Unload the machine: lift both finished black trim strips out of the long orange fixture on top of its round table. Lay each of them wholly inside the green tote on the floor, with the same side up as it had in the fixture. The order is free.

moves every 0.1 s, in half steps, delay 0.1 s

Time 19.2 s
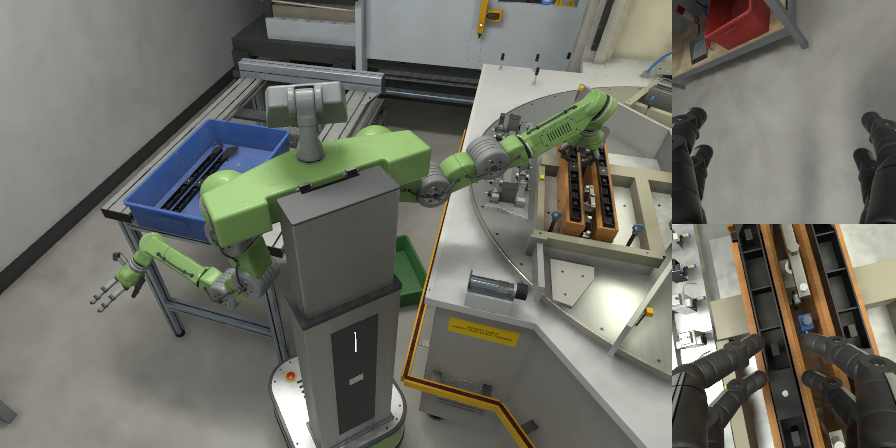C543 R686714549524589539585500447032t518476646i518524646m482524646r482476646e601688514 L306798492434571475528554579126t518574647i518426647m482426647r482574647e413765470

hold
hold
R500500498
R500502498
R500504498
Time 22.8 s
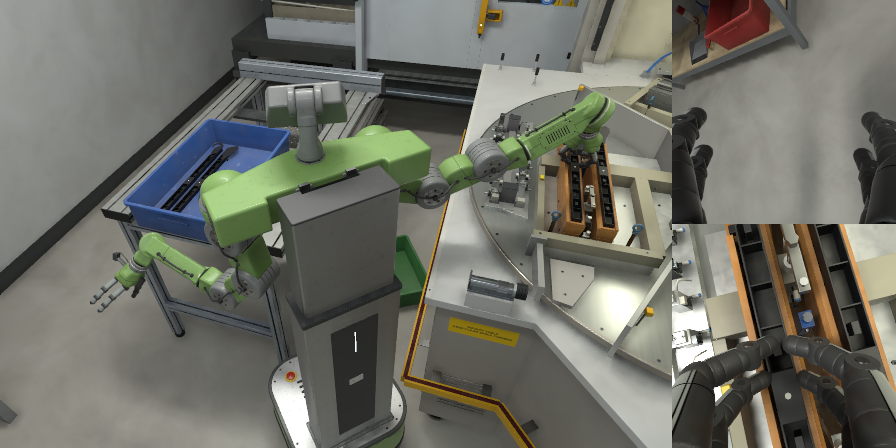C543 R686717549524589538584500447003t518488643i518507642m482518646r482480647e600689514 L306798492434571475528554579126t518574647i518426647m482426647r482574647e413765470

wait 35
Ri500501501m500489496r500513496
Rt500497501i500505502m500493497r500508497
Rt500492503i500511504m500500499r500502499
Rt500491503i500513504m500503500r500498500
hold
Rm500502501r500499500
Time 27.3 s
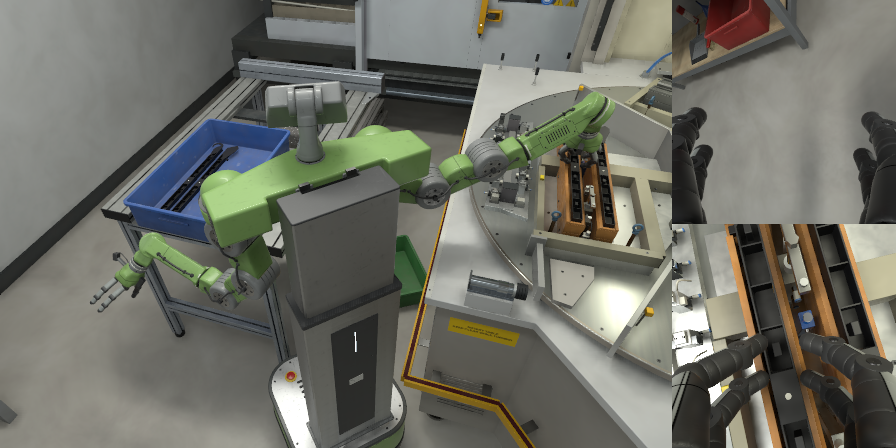C543 R686716549524589538584500446026t518479646i518521647m482522647r482478647e600689514 L306798492434571475528554579126t518574647i518426647m482426647r482574647e413765470

R496502500
R498504498
R498506498
hold
R500498498
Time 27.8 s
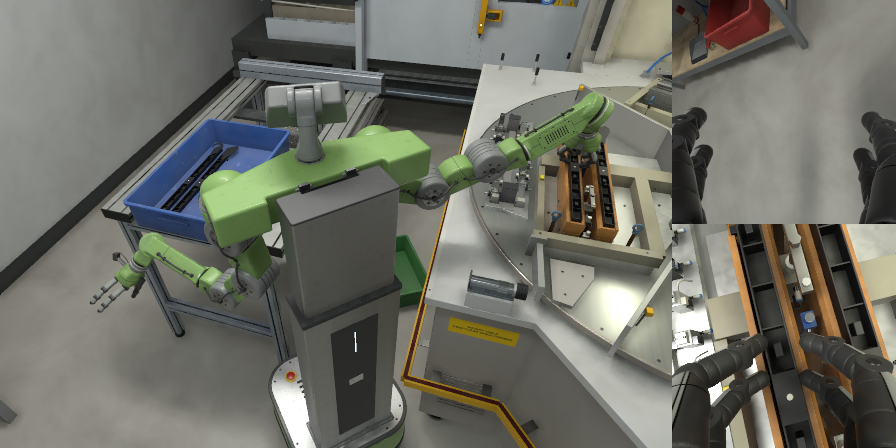C543 R686717550524589538584500446026t518479646i518521647m482522647r482479646e600690514 L306798492434571475528554579126t518574647i518426647m482426647r482574647e413765470

R500498498
hold
hold
hold
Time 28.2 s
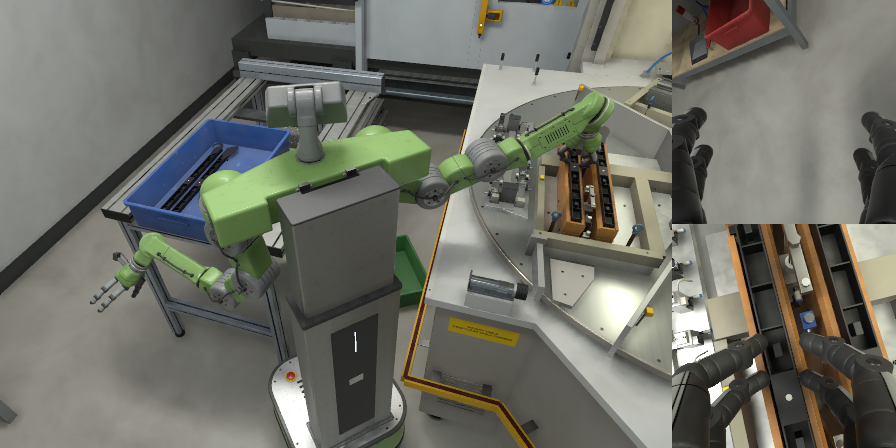C543 R686717550524589538584500446026t518479646i518521647m482522647r482479646e600689514 L306798492434571475528554579126t518574647i518426647m482426647r482574647e413765470

hold
Rt500501500i500498500m500498500r500501500
Rt500505500i500495500m500494500r500504500
Rm500495500
Rt500501500i500499500m500498499r500501500
Rt500501499i500496498m500494497r500505498
Rt500505497i500491496m500488495r500510496
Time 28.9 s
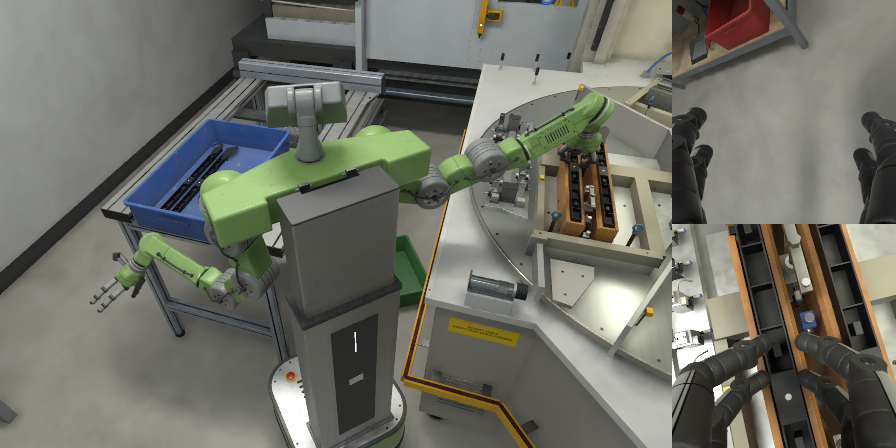C543 R686717550524589538584500446019t518483646i518517647m482520647r482479647e600689514 L306798492434571475528554579126t518574647i518426647m482426647r482574647e413765470

Rt500507497i500488495m500485495r500514495
Rm500486495
Ri500496499r500513496
hold
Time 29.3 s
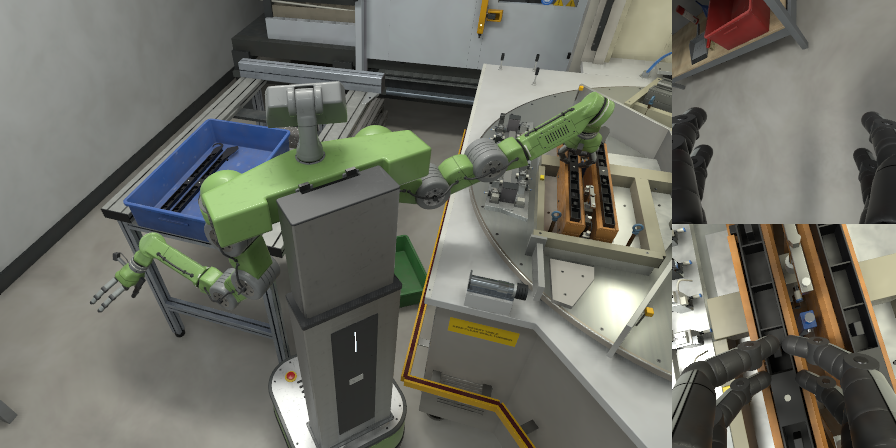C543 R686717550524589538584500446001t518489643i518506642m482518646r482480646e600689514 L306798492434571475528554579126t518574647i518426647m482426647r482574647e413765470

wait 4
R498494498
R498488498
R498480498
R498472498
R498462498
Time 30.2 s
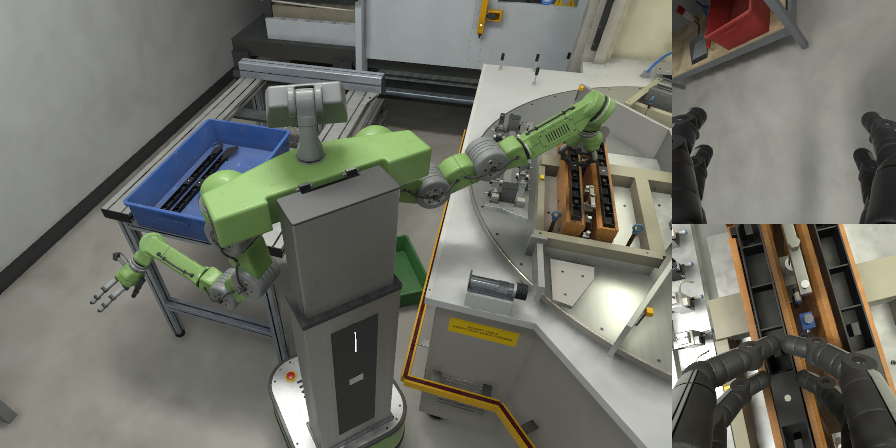C543 R686715550524589538584500446000t518490643i518506642m482518646r482480646e600688514 L306798492434571475528554579126t518574647i518426647m482426647r482574647e413765470

R498456498
R496448498
R496442498e502458500 Le500502500
R496444500e504462500 Le500504500
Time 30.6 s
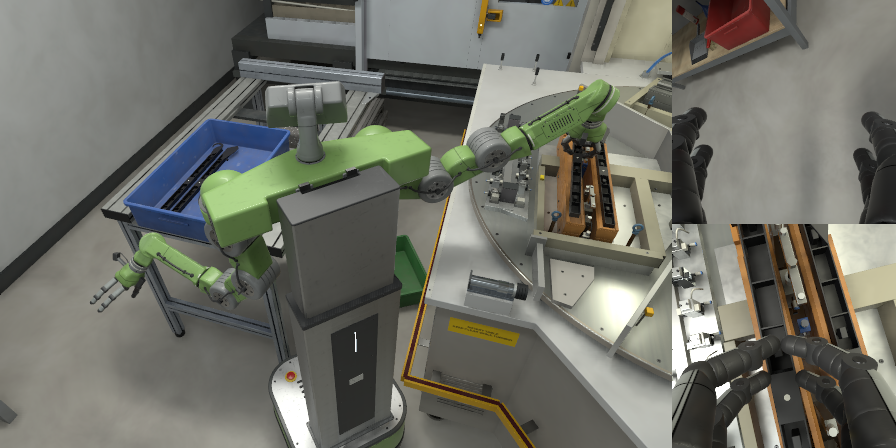C543 R686706550524589538584500446000t518490643i518506642m482518646r482480646e600679514 L306798492434571475528554579126t518574647i518426647m482426647r482574647e413765470

R498450498
R498460498
R498470498
hold
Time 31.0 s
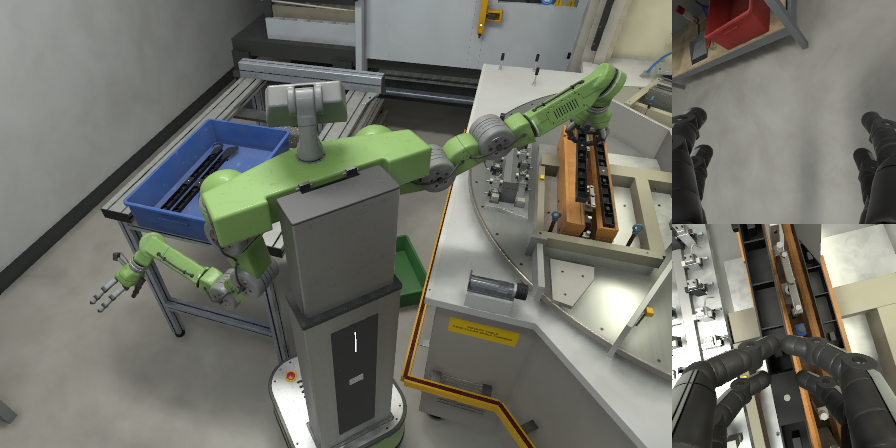C543 R686696550524589538584500447000t518490643i518506642m482518646r482480646e601670514 L306798492434571475528554579126t518574647i518426647m482426647r482574647e413765470

R498494498
hold
hold
hold
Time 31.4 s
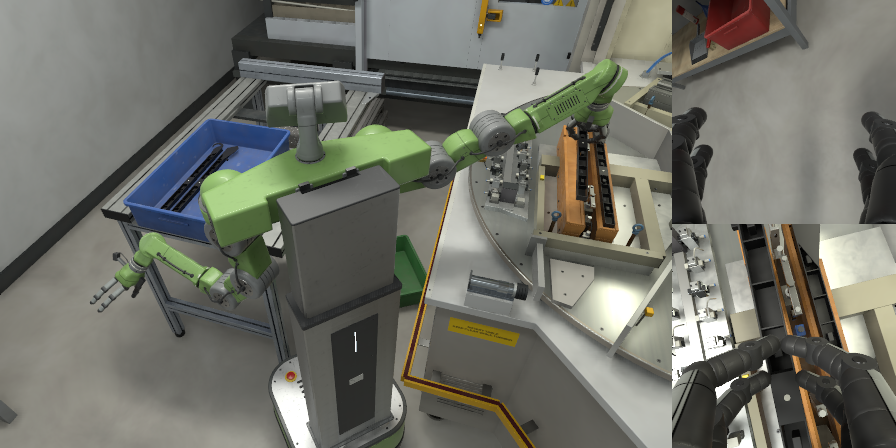C543 R686694550524589538584500446000t518490643i518506642m482518646r482480646e600668514 L306798492434571475528554579126t518574647i518426647m482426647r482574647e413766470

hold
R487498513
R473500530
R464502545500498500500
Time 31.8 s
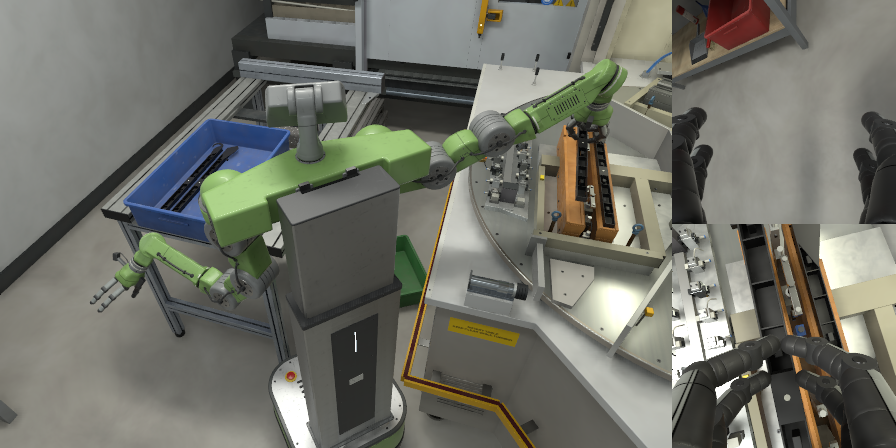C543 R684694552524589538584500446000t518490643i518506642m482518646r482480646e599670516 L306798492434571475528554580126t518574647i518426647m482426647r482574647e413766470

R455502557e483536531 Le500498500
R448502568500498500500
R444504578
R441502581500498502500
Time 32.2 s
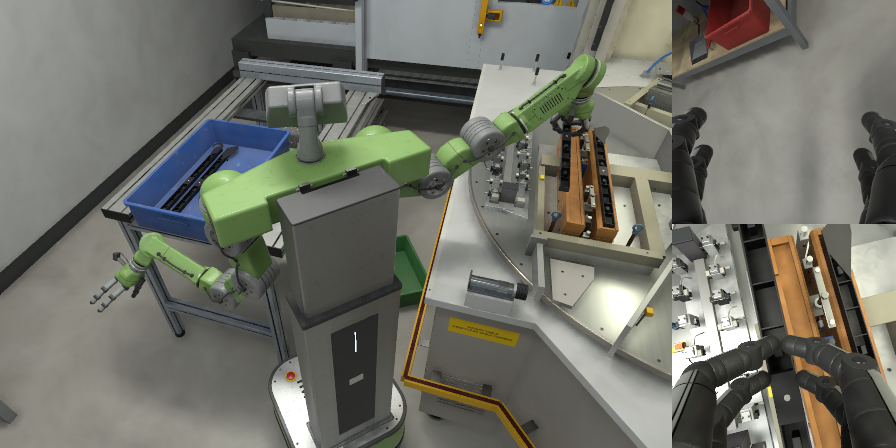C543 R677695563525589538585499447000t518490643i518506642m482518646r482480646e596677521 L306798492434571475528554579126t518574647i518426647m482426647r482574647e413765470

R441502583500496502500
R441502583e474516546 Le500498500
R441502583e474516546
R441502581500498500500e472512546 Le500502500
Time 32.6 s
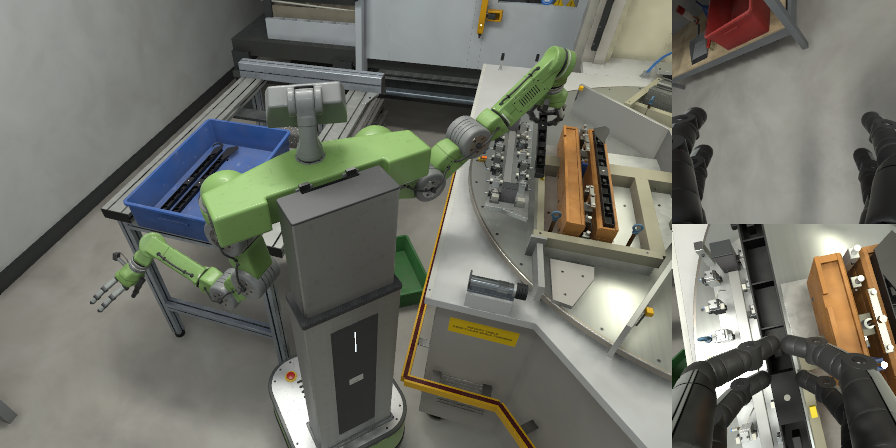C543 R663696584524589539586499449000t518490643i518506642m482518646r482480646e588682533 L306798492434571475528554579126t518574647i518426647m482426647r482574647e413765470

R439502581e470510544 Le500498500
R437504579500496500500e471510542 Le500494500
R434506577e469512542 Le500494500
R432508573502496502500e467512539
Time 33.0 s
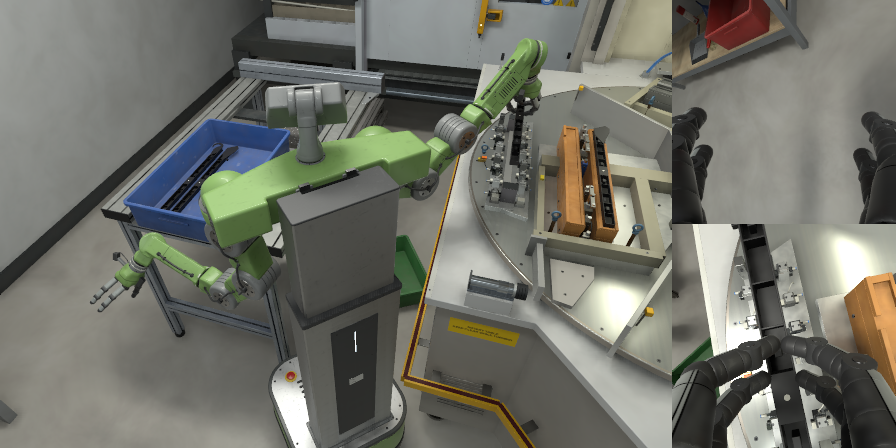C543 R652697600523589539587499450000t518490643i518506642m482518646r482480646e583684541 L306798492434571475528554579126t518574647i518426647m482426647r482574647e413765470

R430510571502496502500e467514537 Le500500500
R428512568500494500500e465518537 Le500498500
R424516566500494500500
R423522560502494500500
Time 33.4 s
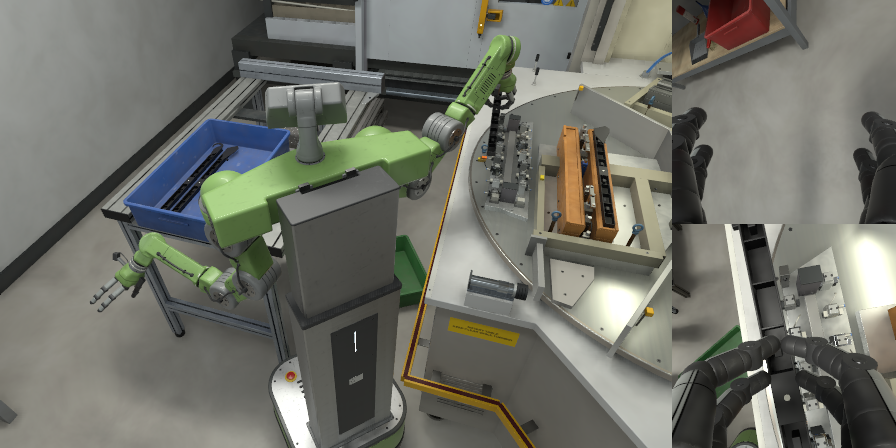C543 R635700618522589540588499453000t518490643i518506642m482518646r482480646e573688551 L306798492434571475528554579126t518574647i518426647m482426647r482574647e413764469

R419524556502492500500
R418528549502490500500
R418534544502490500500
R417542535502490500500
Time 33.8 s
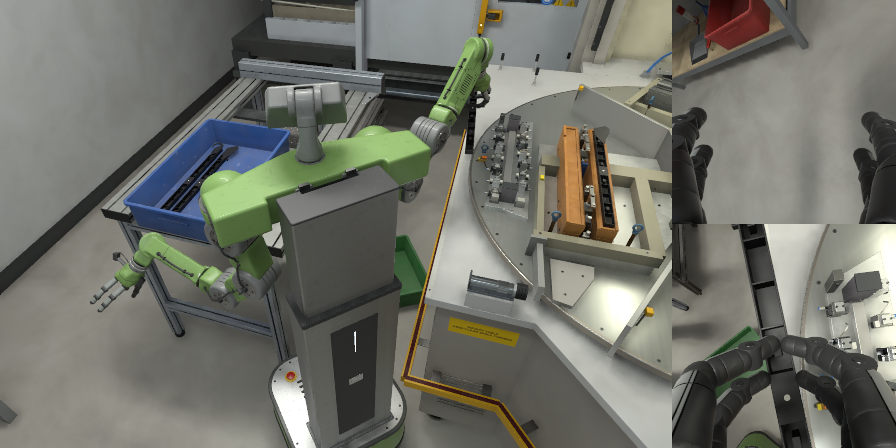C543 R620706629520589542591500458000t518490643i518506642m482518646r482480646e566694554 L306798492434571475528554579126t518574647i518426647m482426647r482574647e414764469

R417546529504488498500e457560507 Le500498500
R418552521504488498500
R419558513504488500500
R421562508506486500500
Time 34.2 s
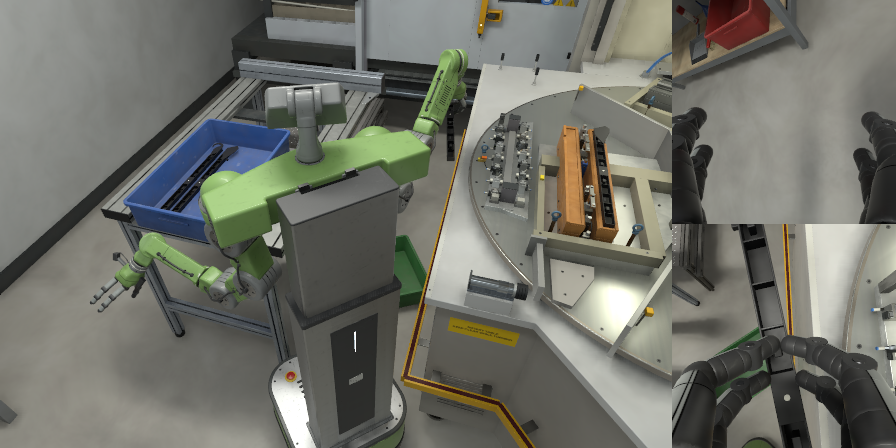C543 R602716637518587545594499465000t518490643i518506642m482518646r482480646e557706555 L306798492434571475528554579126t518574647i518426647m482426647r482574647e414764469

R424566502506484498500
R424568496506484498500
R426570494506486498500
R428570492508486501500
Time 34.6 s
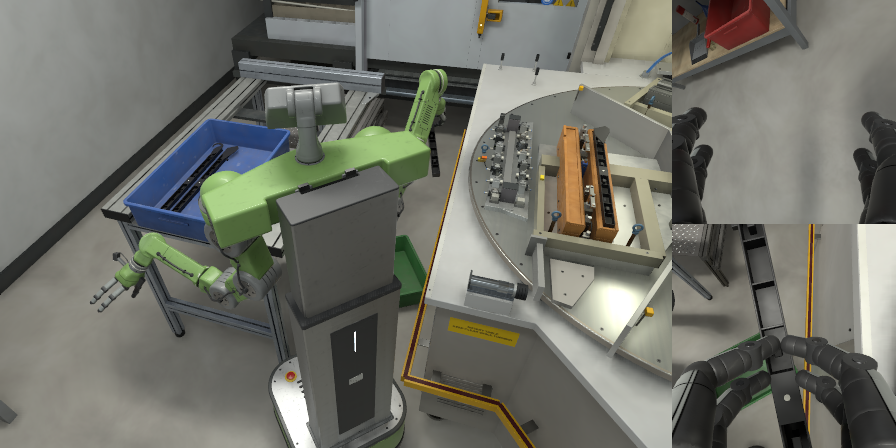C543 R585731638514585551597499475000t518490643i518506642m482518646r482480646e547722550 L306798492434571475528554579126t518574647i518426647m482426647r482574647e414764469

R428572492508486501500
R428572492508486499500
R430572492506484500500
R434564493506486500500
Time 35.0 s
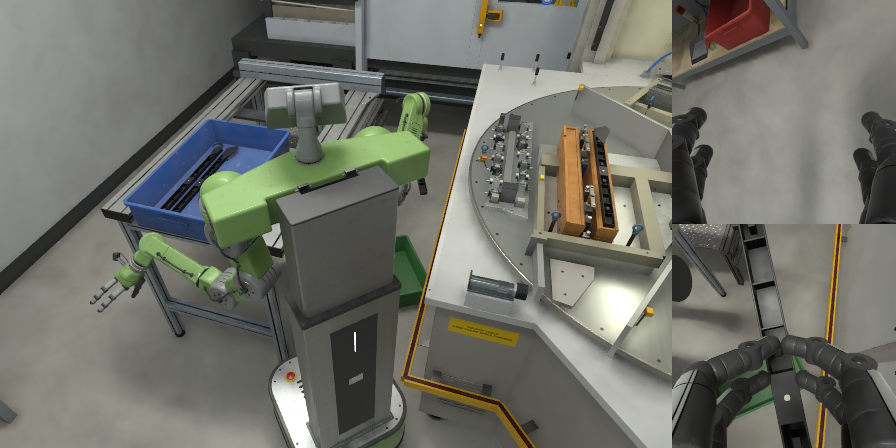C543 R567748637509581558599499487000t518490643i518506642m482518646r482480646e537740539 L306798492434571475528554579126t518574647i518426647m482426647r482574647e414764469

R440558493506488500500
R450548496506490500500
R460540499504492500500
R468530499502494500500
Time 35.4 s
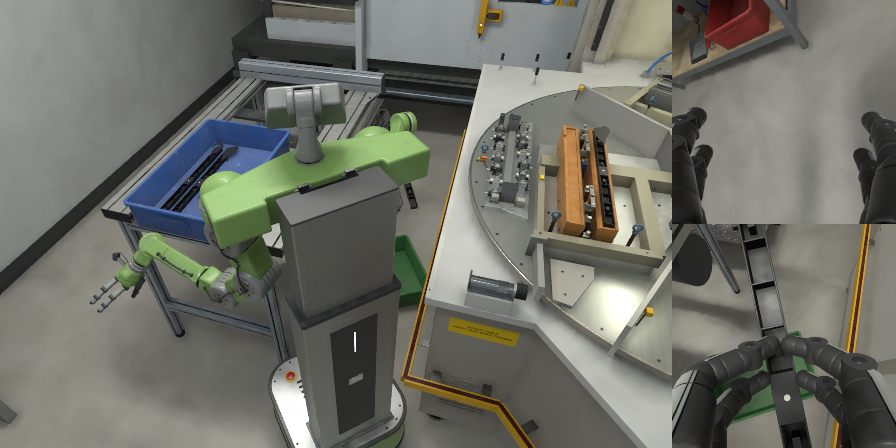C543 R556759637504579562600499494000t518490643i518506642m482518646r482480646e532746534 L306798492434571475528554579126t518574647i518426647m482426647r482574647e414764469

R476520498502496500500
R488508497
R496502498
hold
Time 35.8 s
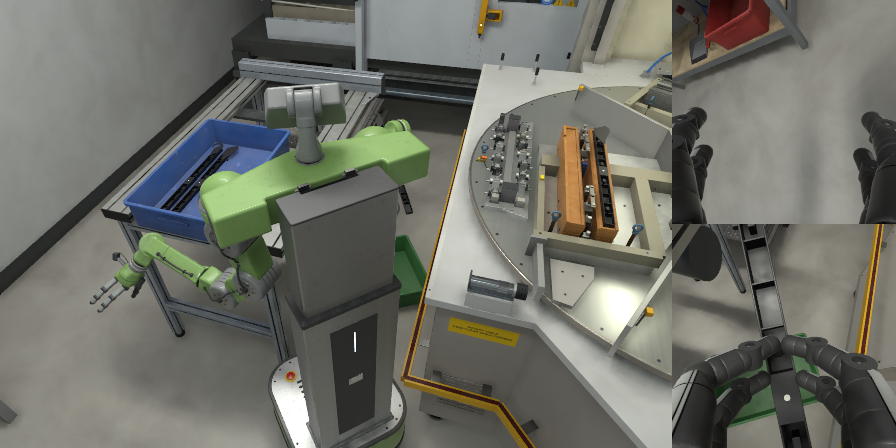C543 R551764637502578563600499497000t518490643i518506642m482518646r482480646e530749531 L306798492434571475528554579126t518574647i518426647m482426647r482574647e414764469

hold
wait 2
R502498498
R504498498
hold
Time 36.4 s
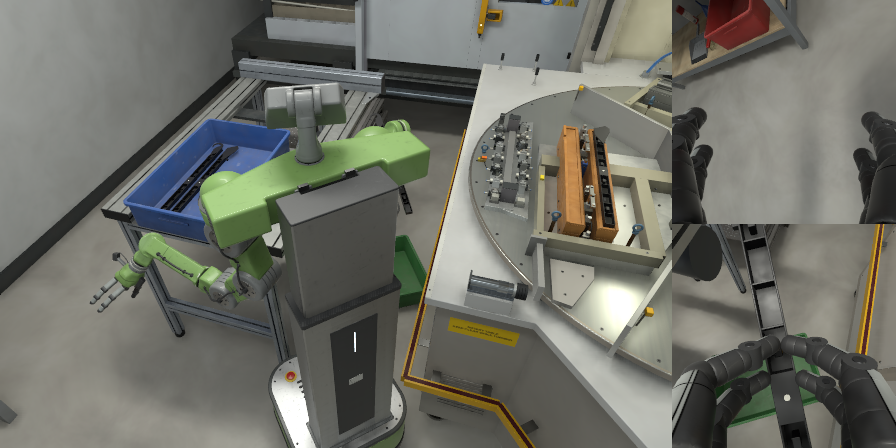C543 R551764637502578563600499497000t518490643i518506642m482518646r482480646e530749531 L306798492434571475528554579126t518574647i518426647m482426647r482574647e414764469

hold
hold
R500500498 L500500498
R500504498 L500506498
R500510498 L500512498
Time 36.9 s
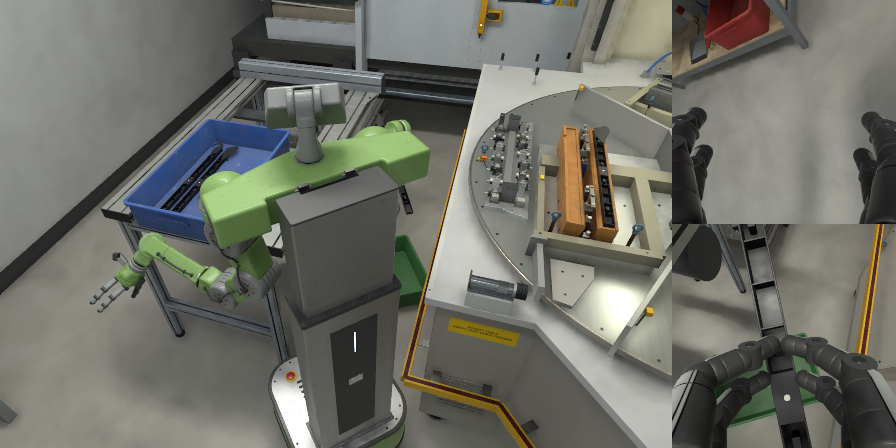C543 R551764637502578563600499497000t518490643i518506642m482518646r482480646e530749531 L306798492434571475528554579126t518574647i518426647m482426647r482574647e414764469

R500518498500498500500e503534506 L500518498e498530502
R500524498e503546508 L500524498e498540502
R500530498e502542504 L500532500e498540502
R500534498e500536500 L500534500e498538502
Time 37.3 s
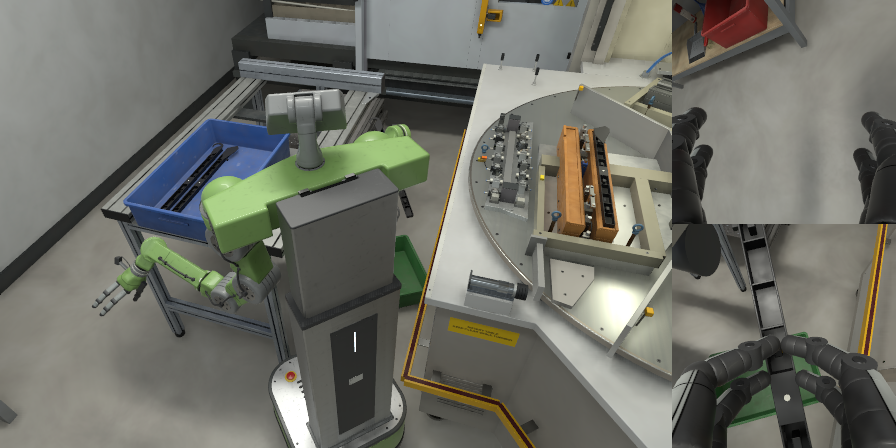C543 R551769637502578563600499498000t518490643i518506642m482518646r482480646e530755532 L306803492434571475528554579126t518574647i518426647m482426647r482574647e414769469

R500542498e500544500 L502542498e500544500
R502546498e500548500 L500548498e500546500
R502552498e500550498 L500554498e500548500
R500554498e498550498 L500556498e500548500
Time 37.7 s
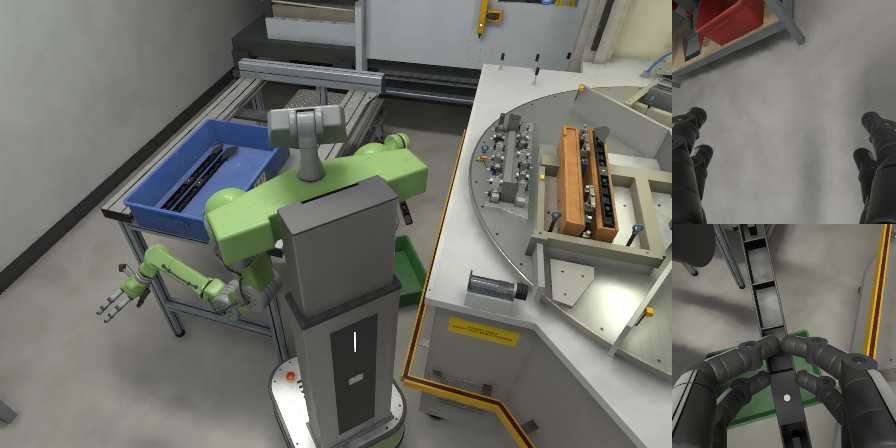C543 R551779637502578563600499498000t518490643i518506642m482518646r482480646e530764532 L306813492434571475528554579126t518574647i518426647m482426647r482574647e414778469

R500550498e498548498 L500550500e500548500
R500546498e500546500 L500546500e500546500
R500542498e500546500 L500542498e500544500
R500540498e500544500 L502542498e500544500
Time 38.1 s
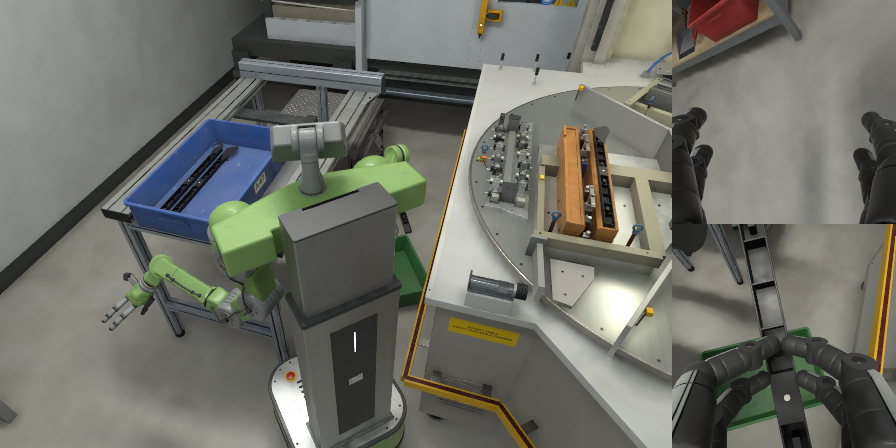C543 R551791637502578563600499498000t518490643i518506642m482518646r482480646e530775531 L306824492434571475528554579126t518574647i518426647m482426647r482574647e414789469

R500540498e500544500 L500542498e500544500
R500542498e500544500 L500544498e500544500
R500544500e500544500 L500544498e500544500
R500542500e500542500 L500542500e500544500
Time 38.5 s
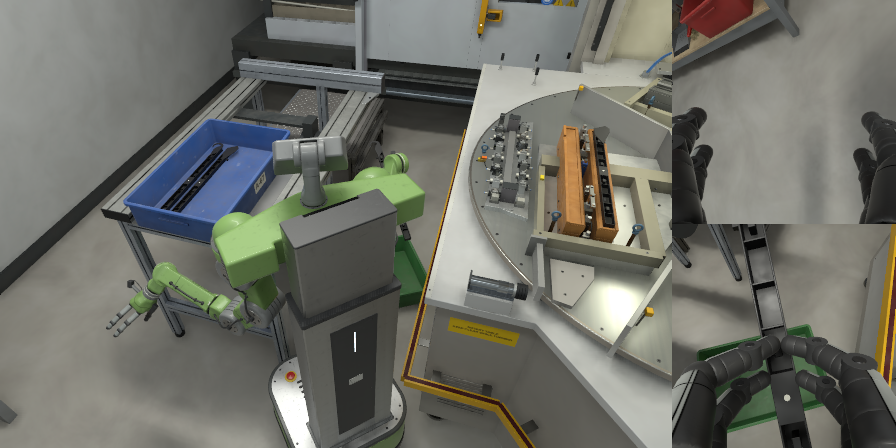C543 R551800637502578563600499498000t518490643i518506642m482518646r482480646e530784531 L306834492434571475528554579126t518574647i518426647m482426647r482574647e414798469

R500540498e500544500 L500542500e500544500
R500540498e500544500 L500542498e500544500
R500542498e500544500 L502544498e500544500
R500540498e500542500 L500542498e500544500
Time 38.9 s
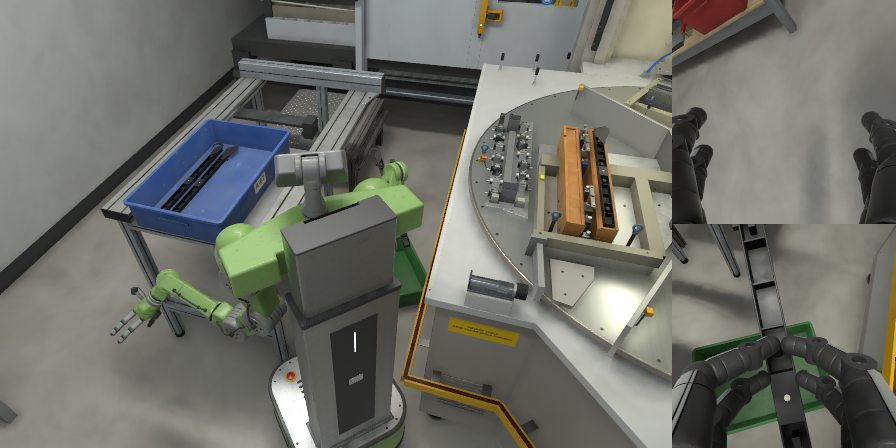C543 R551809637502578563600499498000t518490643i518506642m482518646r482480646e530794531 L306843492434571475528554579126t518574647i518426647m482426647r482574647e414808469

R500542498e500544500 L500544500e500544500
R500542498e500544502 L500542500e500544500
R502542500e500544500 L500542498e500544500
R502540500e500544502 L500542498e500544500
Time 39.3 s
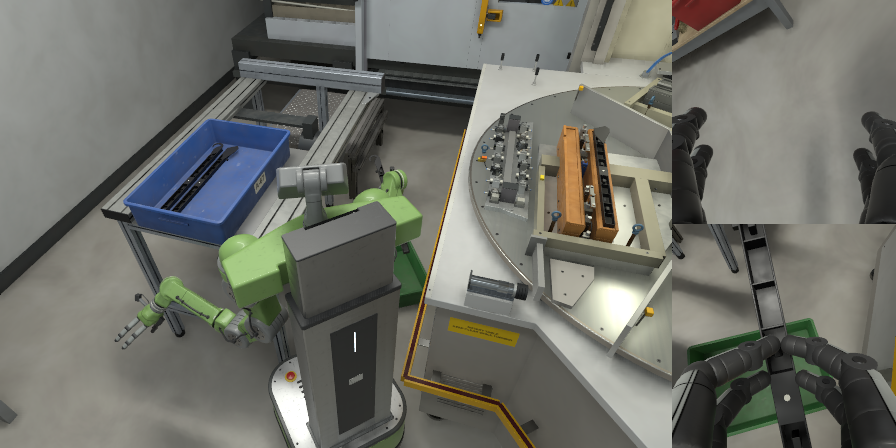C543 R551819637502578563600499498000t518490643i518506642m482518646r482480646e530803531 L306853492434571475528554579126t518574647i518426647m482426647r482574647e414817469

R500542498e500544500 L500542500e500544500
R500544498e500544498 L500544500e500544500
R500540498e500544500 L500542498e500542500
R500540498e500544500 L500542498e500542500
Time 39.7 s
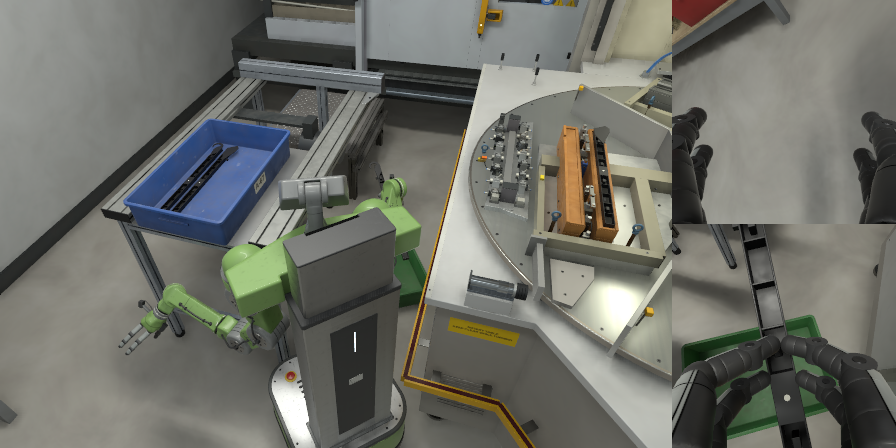C543 R551830637502578563600499498000t518490643i518506642m482518646r482480646e530815531 L306863492434571475528554579126t518574647i518426647m482426647r482574647e414829469

R500540500e500542500 L500542500e500542500
R500538500e500540500 L500540500e500542500
R500538498e500540500 L502538498e500542500
R500538498e500542500 L502540498e500542500
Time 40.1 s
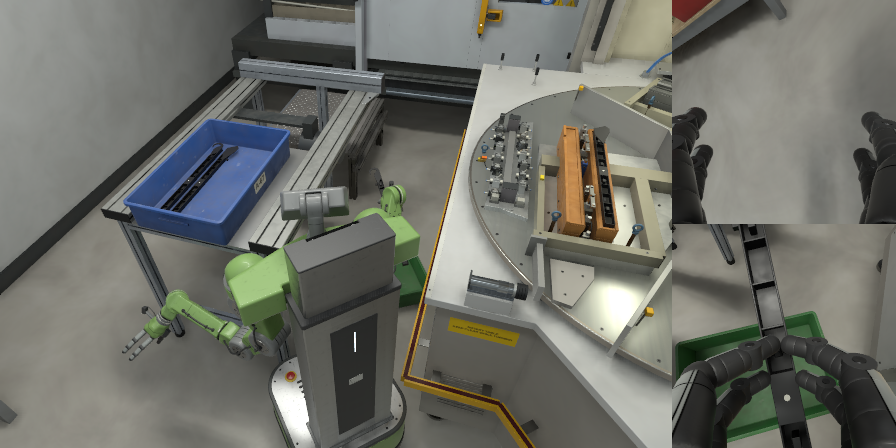C543 R551837637502578563600499498000t518490643i518506642m482518646r482480646e530822531 L306871492434571475528554579126t518574647i518426647m482426647r482574647e414836469

R500542498e500544500 L500544500e500542500
R500540500e500542500 L500540500e498542500
R500540500e500542500 L500538500e500542500
R500540498e500542500 L500542498e500542500
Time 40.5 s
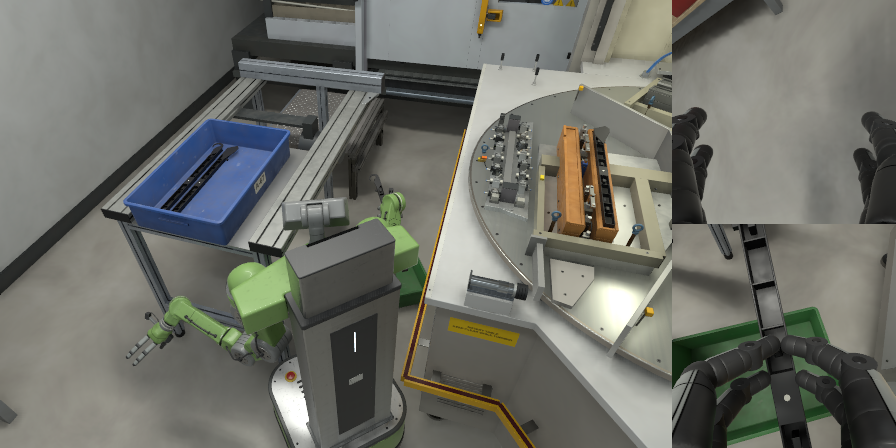C543 R551847637502578563600499498000t518490643i518506642m482518646r482480646e530831531 L306880492434571475528554579126t518574647i518426647m482426647r482574647e414845469

R500542498e500542500 L500544498e500542500
R500538498e500540500 L500540498e500542500
R500538500e500542500 L500540500e500542500
R500538500e500542502 L500538500e500542500
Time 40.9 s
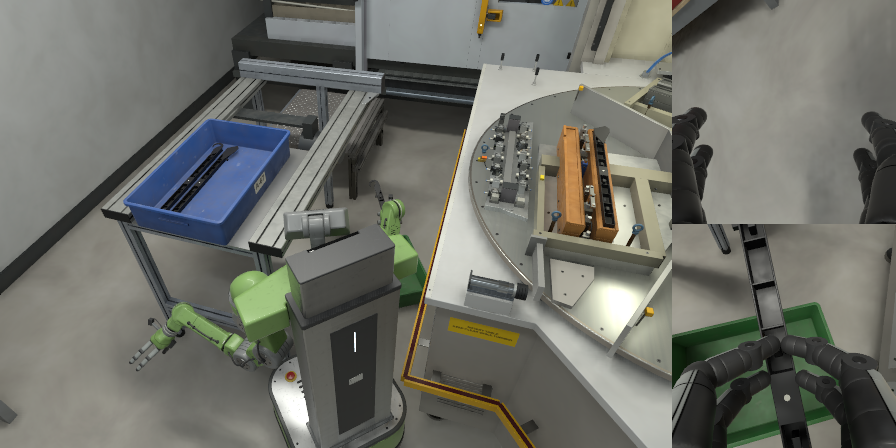C543 R551855637502578563600499498000t518490643i518506642m482518646r482480646e530840531 L306889492434571475528554579126t518574647i518426647m482426647r482574647e414854469

R500534498e500540502 L500534500e498540500
R502526498e502536502 L500528500e498538502
R502520498e502526502 L500522500e498528500
R500514500e500516502 L500514498e500516500
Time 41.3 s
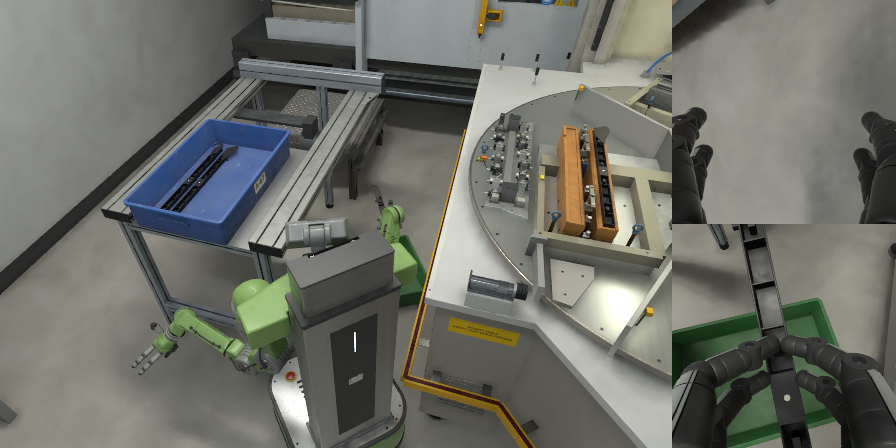C543 R551863637502578563600499498000t518490643i518506642m482518646r482480646e530849532 L306896492434571475528554579126t518574647i518426647m482426647r482574647e413863470

R500506500 L500508498e500508500
hold
hold
hold
R500502498 L500504500
